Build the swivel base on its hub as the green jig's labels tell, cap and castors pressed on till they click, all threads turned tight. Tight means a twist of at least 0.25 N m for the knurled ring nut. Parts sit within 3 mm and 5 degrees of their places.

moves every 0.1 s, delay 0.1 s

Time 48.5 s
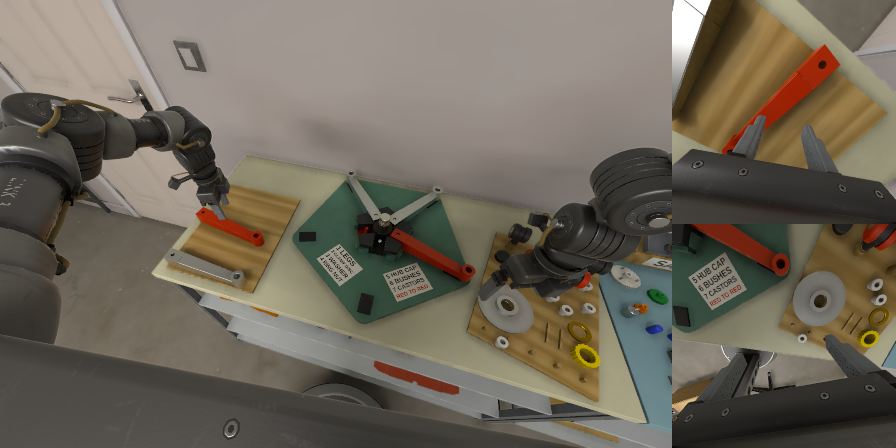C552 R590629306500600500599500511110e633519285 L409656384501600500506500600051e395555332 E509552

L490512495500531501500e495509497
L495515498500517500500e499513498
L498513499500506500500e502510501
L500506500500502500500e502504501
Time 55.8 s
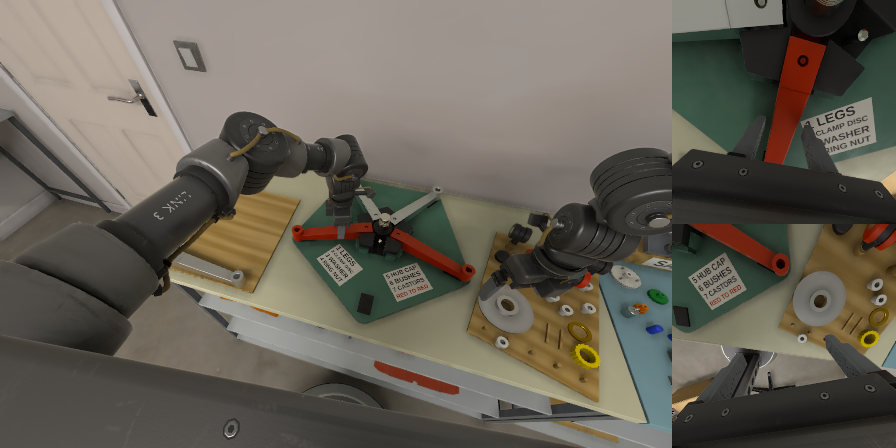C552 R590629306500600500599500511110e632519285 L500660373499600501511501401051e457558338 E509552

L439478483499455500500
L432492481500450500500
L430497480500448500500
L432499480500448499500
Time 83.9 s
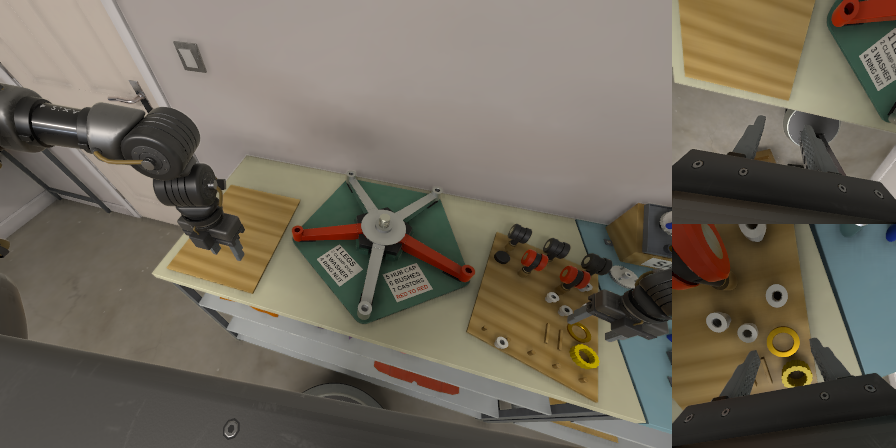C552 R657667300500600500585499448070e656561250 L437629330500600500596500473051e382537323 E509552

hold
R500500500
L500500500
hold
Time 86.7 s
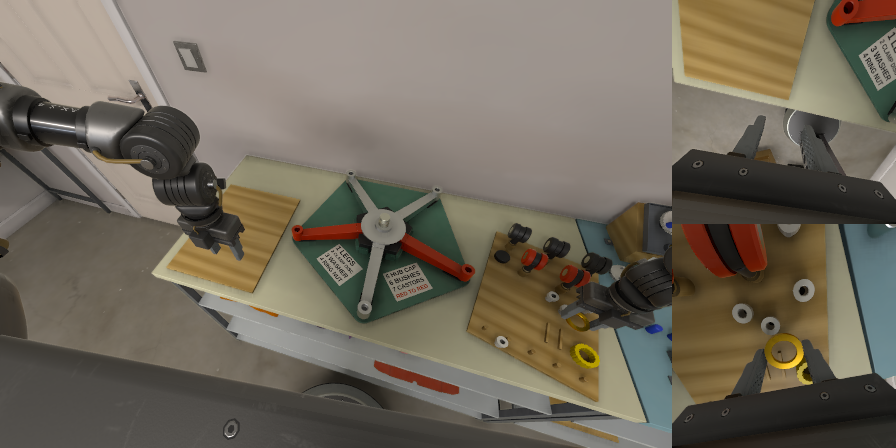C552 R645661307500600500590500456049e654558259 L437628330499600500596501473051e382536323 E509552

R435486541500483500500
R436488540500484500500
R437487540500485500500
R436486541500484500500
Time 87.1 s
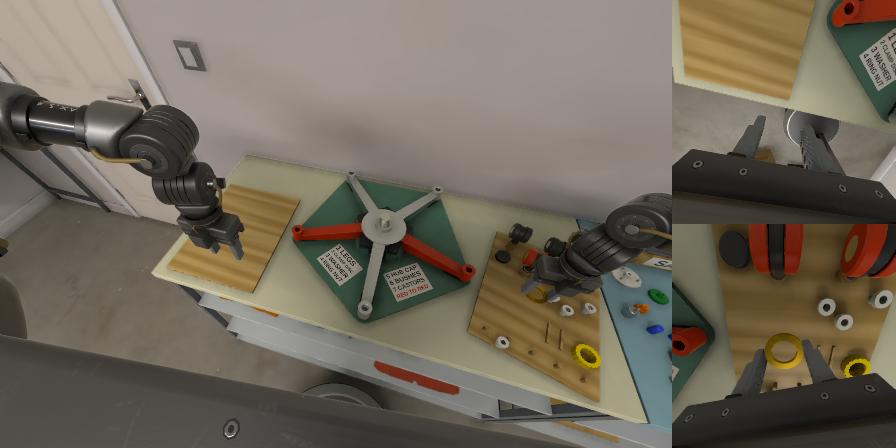C552 R621656322500600500597500476049e645558277 L437629330499600500596500473051e382536323 E509552

R436487541500484500500e461494552
R436487541500484500500e456492552
R437487540500484500500
R436486540500484500500
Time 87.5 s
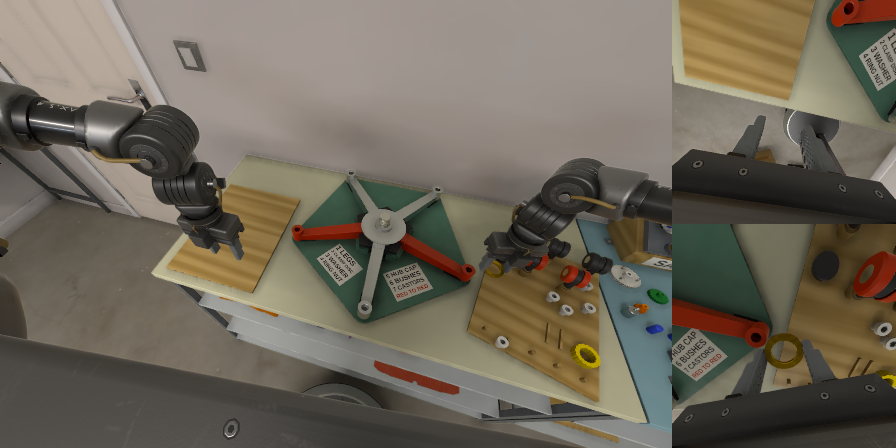C552 R597651337500600500600500497049e629556296 L437628330499600500596500473051e382536323 E509552

R436487540500484501500e443489545
R436487540500484500500e437483541
R437487540500484500500e433483537
R436486541501484500500
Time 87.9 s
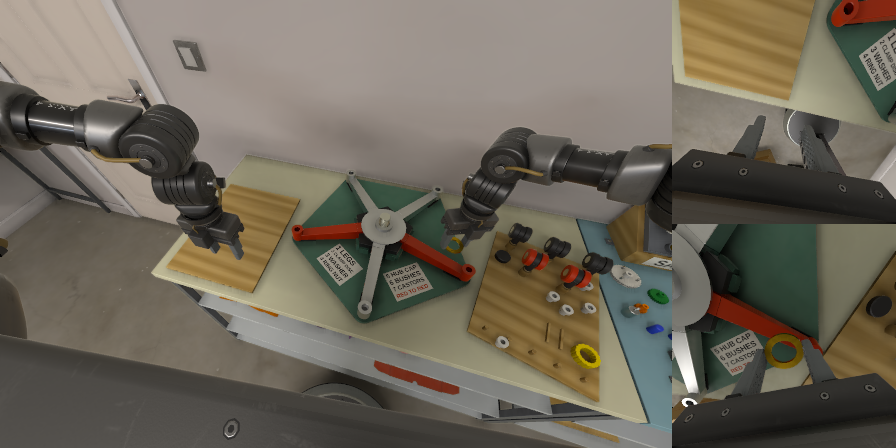C552 R573646352500600500598500518049e605551312 L437628330499600500596500473051e382536323 E509552

R436486541501484500500
R438488540501484500500
R439492539500485500500
R444499535500486500500
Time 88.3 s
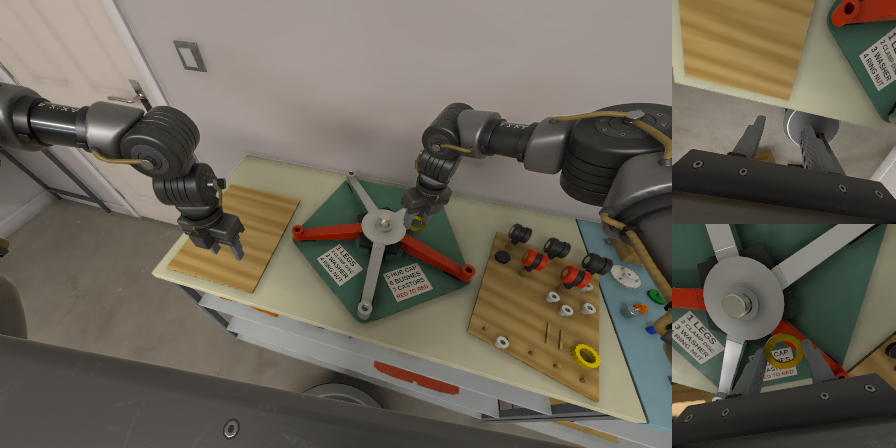C552 R549642367500600500592500538049e576551320 L437629330499600500596500473051e382537323 E509552

R462509524501491500500
R482515512501495500500
R498514503501499500500
R503508500
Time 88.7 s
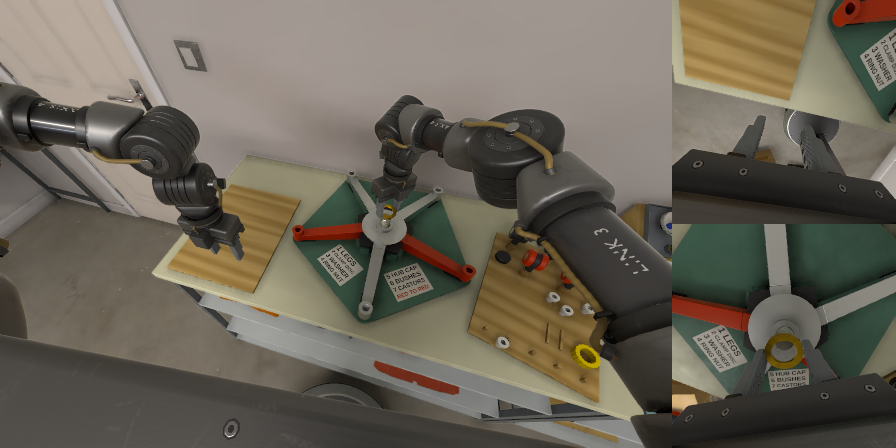C552 R537645375500600500588500548049e558556320 L437629330500600500596500473051e383537323 E509552

hold
hold
hold
hold
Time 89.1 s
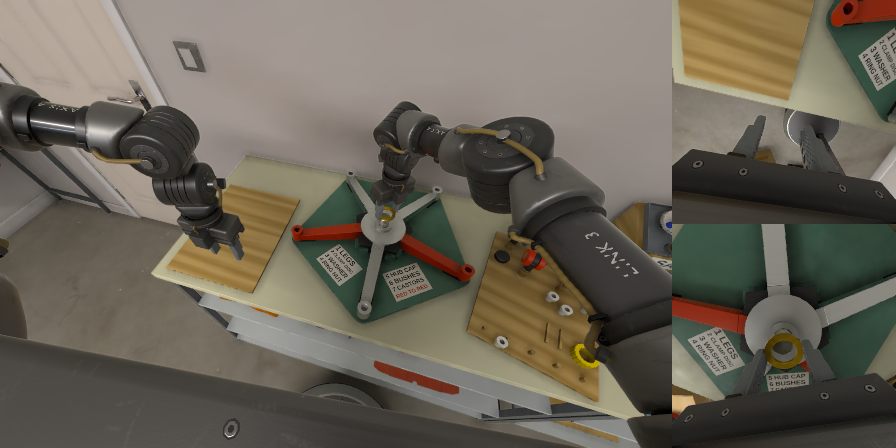C552 R536646375500600500588500548049e557557321 L437629330499600500596500473051e382537323 E509552

hold
R500506500
R498513501
R497518500
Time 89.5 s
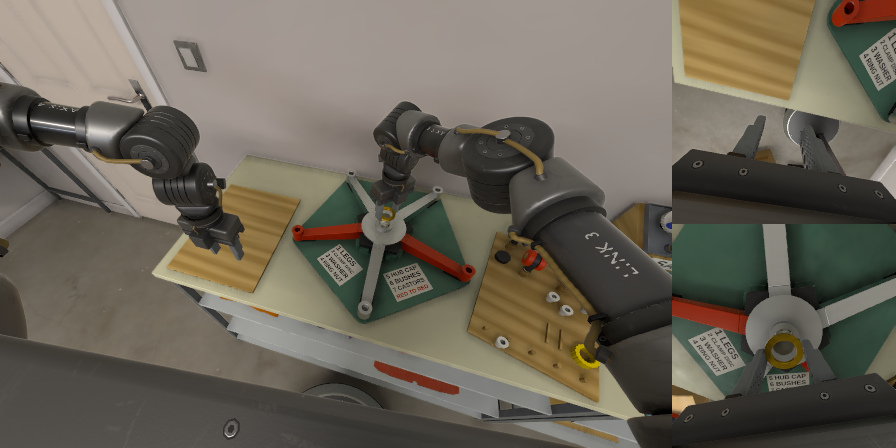C552 R536648375500600500588500548049e556559320 L437629330499600500596500473051e382537323 E509552

R499519501
R499521500
R499522500
R499515500
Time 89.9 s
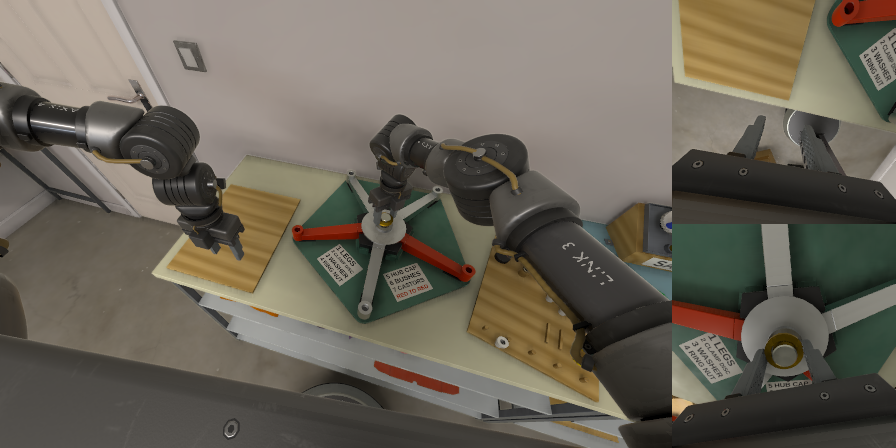C552 R536655375500600500588500548049e551565319 L437629330500600500596500473051e382537323 E509552

hold
hold
hold
hold
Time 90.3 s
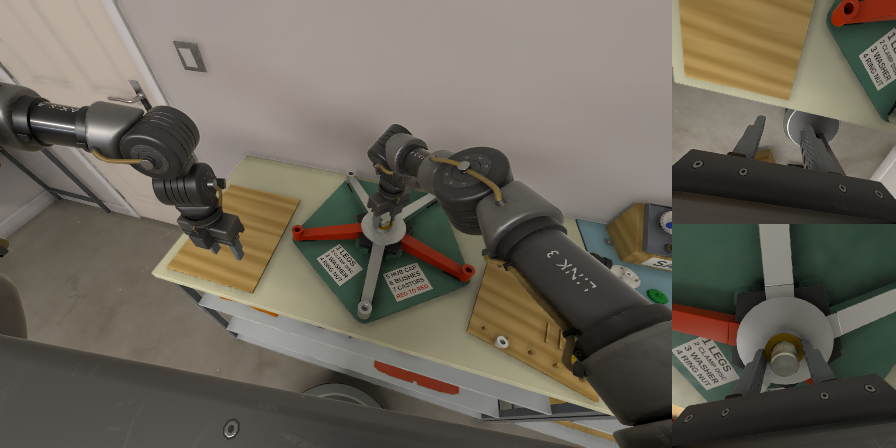C552 R536658376500600500588500548049e550567319 L437629330500600500596500473051e382537323 E509552

R500501500500500500519
hold
hold
hold
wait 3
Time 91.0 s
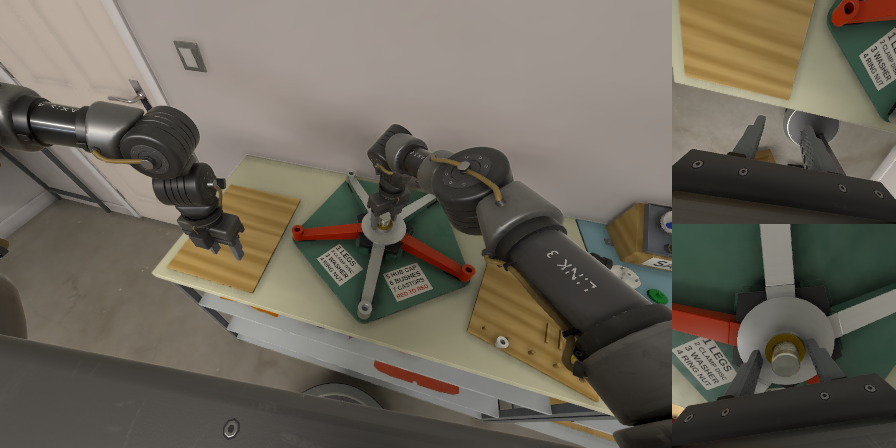C552 R536658375500600500588500548068e550567318 L437629330500600500596500473051e382537323 E509552

R500499500
R500491500
R500478500
R509471493499498500500
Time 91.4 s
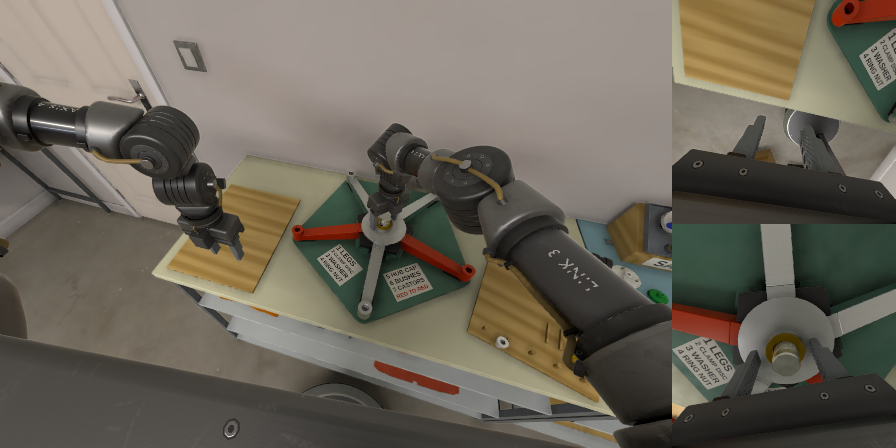C552 R536655376500600500588500548068e552564319 L437629330500600500596500473051e382537323 E509552

R523474481499494500500
R539482470500490500500
R549491462500487501500
R555499457500486501500
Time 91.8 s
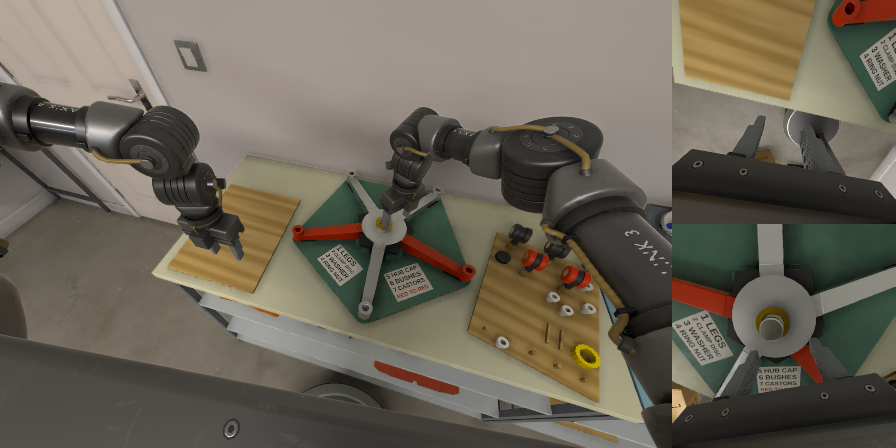C552 R547647366500600500582499557068e579555320 L437629330500600500596500473051e382537323 E509552

R557505454499485500500
R557506453499485500500e571494476
R557507453499485500500
R556506454499485500500
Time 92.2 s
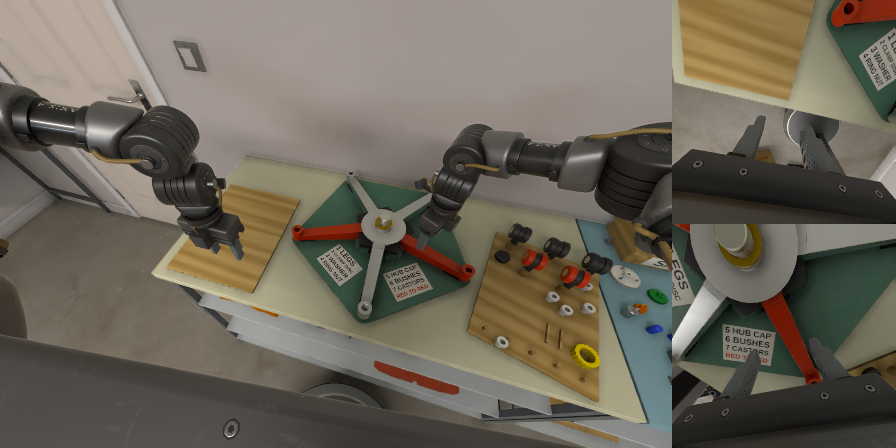C552 R569649350500600500570500572068e607553311 L437629330500600500596500473051e382536323 E509552

R557507453499485500500
R557506454500485500500
R557506454500486500500e552495457
R557506454499485500500
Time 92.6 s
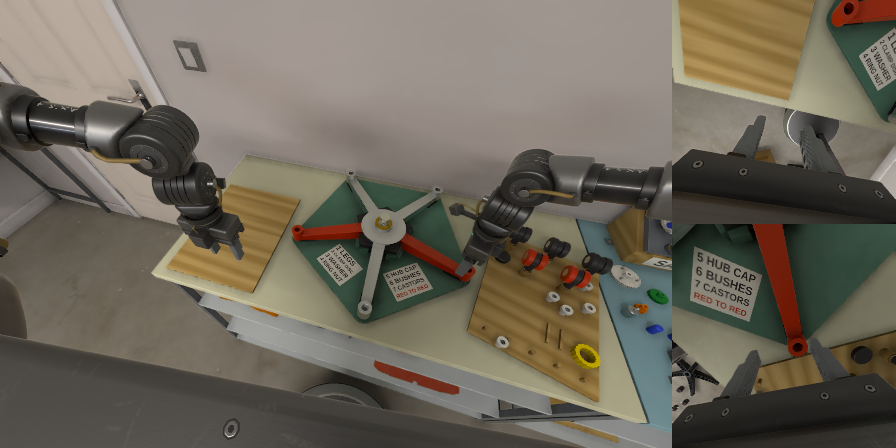C552 R590651333500600501554499584068e628552296 L437629330500600500596500473051e382536323 E509552

R556506454499485500500
R556506455499485500500
R556506455500486500500
R557506455500486500500e534499444
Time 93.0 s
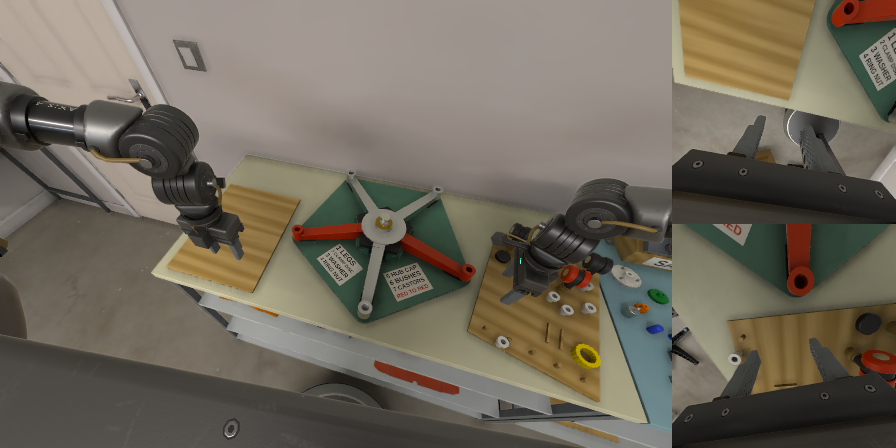C552 R611653316500600500537500593068e645551277 L437628330500600500596500473051e382536323 E509552

R557507454500485500500e531503438
R556506455500485500500e526507438
R556506454500485500500e522506437
R556507455500485500500
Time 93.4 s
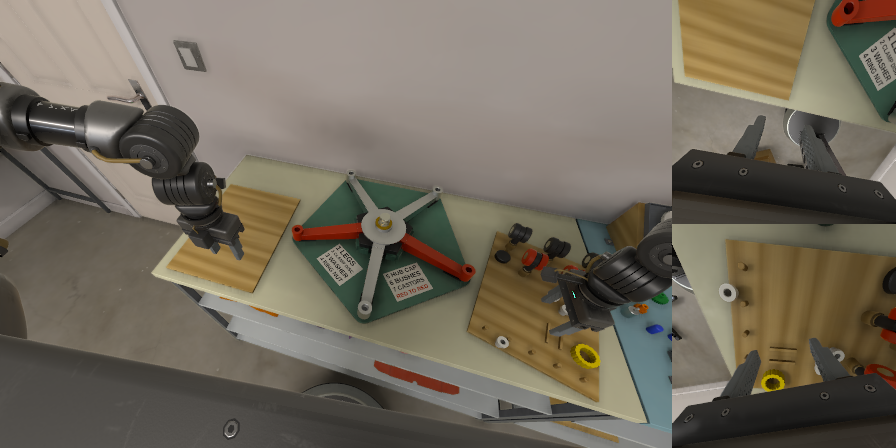C552 R633656299500600500518500598068e656553254 L437629330500600500596500473051e382536323 E509552

R552512458500486500500
R544516464500488499500
R527519478500493499500
R512518491
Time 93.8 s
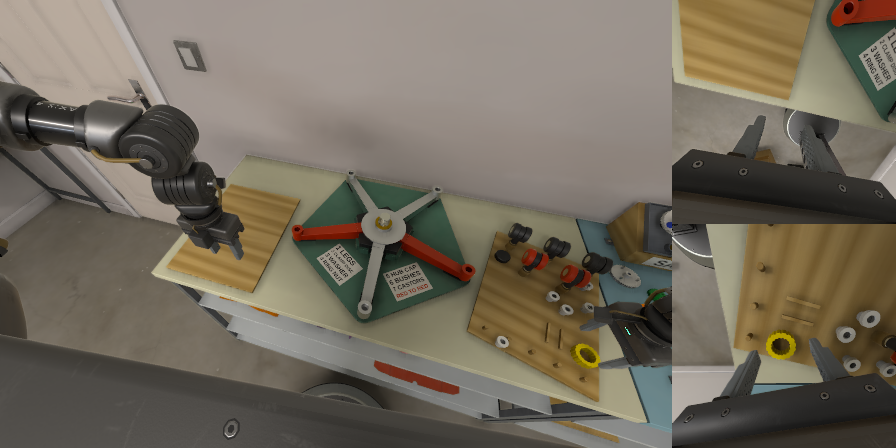C552 R649661286500600500503500600068e659554238 L437628330500600500596500473051e382536323 E509552

R502512499500499500500
R500505501
hold
R500500500
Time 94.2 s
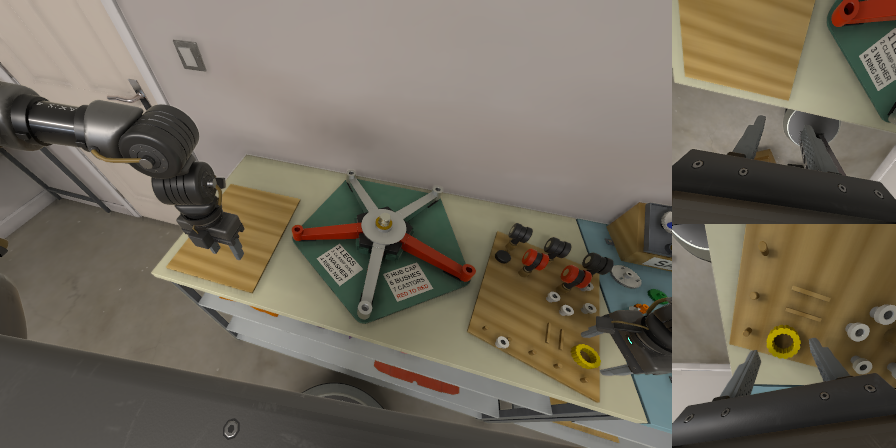C552 R650664285500600500502500600068e659555239 L437628330500600500596500473051e382536323 E509552

hold
hold
hold
hold
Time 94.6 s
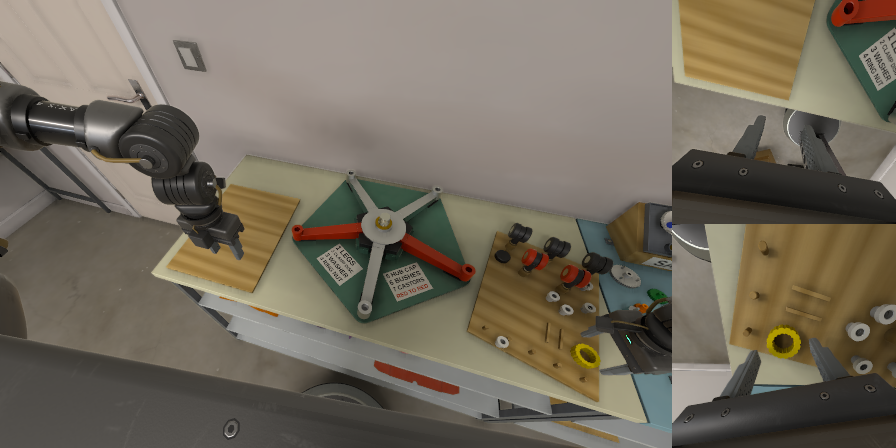C552 R650665285500600500502500600068e659555239 L437628330499600500596500473051e382536323 E509552

R499509500
R499518499
R500523499
R500520500
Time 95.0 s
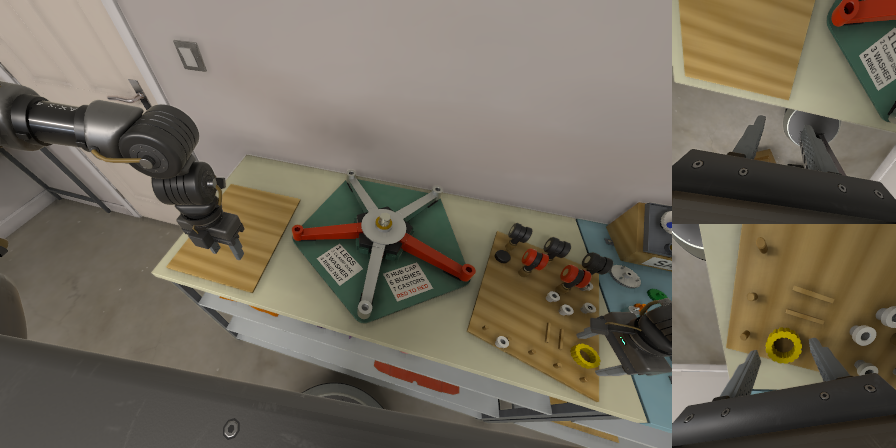C552 R650670285500600500502500600068e658557242 L437628330500600500596500473051e382536323 E509552

R500512500
R500505499
hold
R500500500
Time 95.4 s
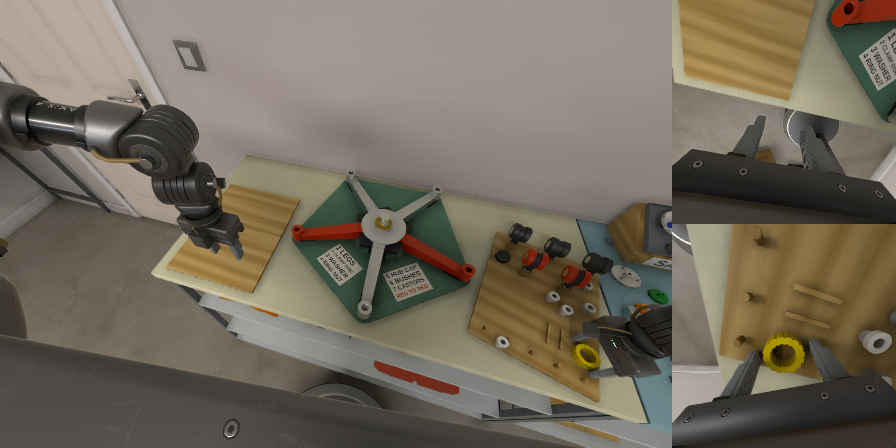C552 R650673285500600500502500600068e658559243 L437628330500600500596500473051e382536323 E509552

R500500500500500500471
hold
hold
hold
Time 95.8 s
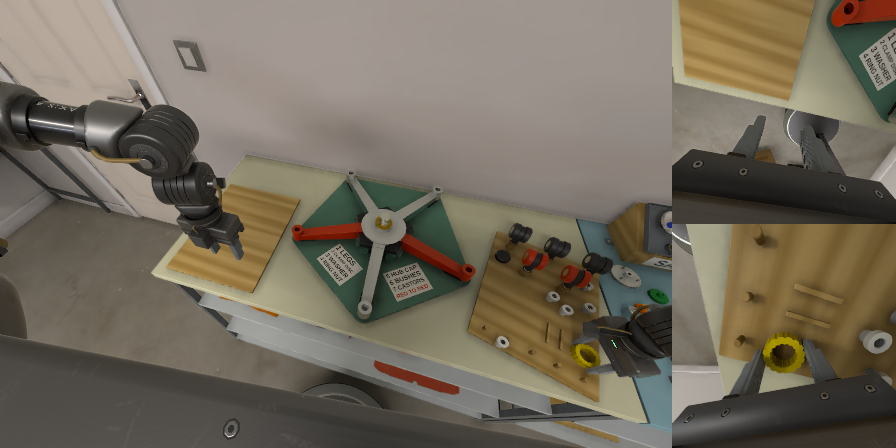C552 R650673285500600500502500600051e658559243 L437628330500600500596500473051e382536323 E509552

hold
hold
R494489505500495500490
R485479512500487500500
R470474524500474500500
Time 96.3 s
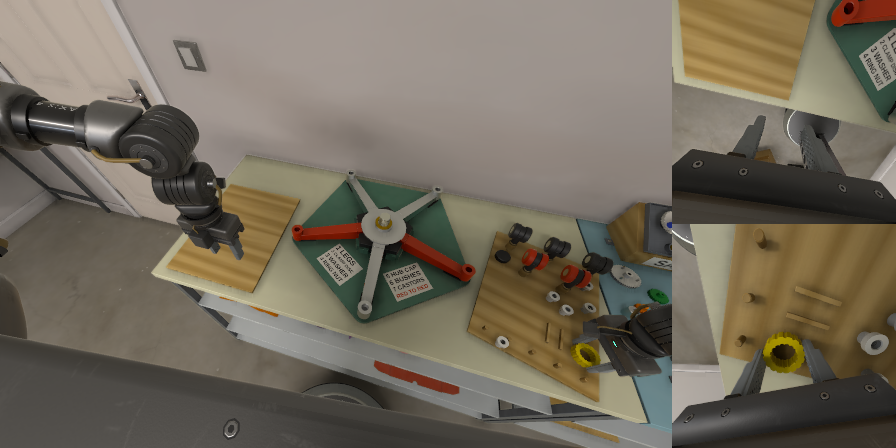C552 R648670287500600501496499600050e658557243 L437628330499600500596500473051e382536323 E509552

R457478534499462500500
R448482542499454500500
R445485545500451500500
R445486543500451500500
